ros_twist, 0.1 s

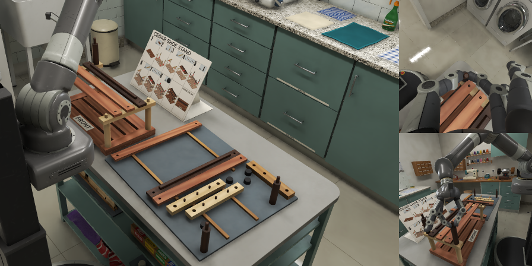R 384 620 290, -34 48 -81, 73 68 10, 5, tips 0 -16 174, 30 99 175, 0 13 176, -30 99 175. Base. Camera -329 -988 1131, 57 57 -59, 74 -67 8

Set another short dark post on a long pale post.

twist: {linear: {x: -0.002, y: -0.001, z: 0.051}, angular: {x: 0.04, y: -0.02, z: 0.00}}
gripper: {position: 0.000}
thumb: {thumb_x: 0.000, thumb_y: -0.062, thumb_z: 0.025}
index: {index_x: 0.000, index_y: 0.000, index_z: 0.000}
middle: {middle_x: 0.000, middle_y: 0.100, middle_z: 0.041}
ring: {ring_x: 0.000, ring_y: 0.000, ring_z: 0.000}
cmd_vel: {linear: {x: 0.000, y: 0.000}, angular: {z: 0.00}}
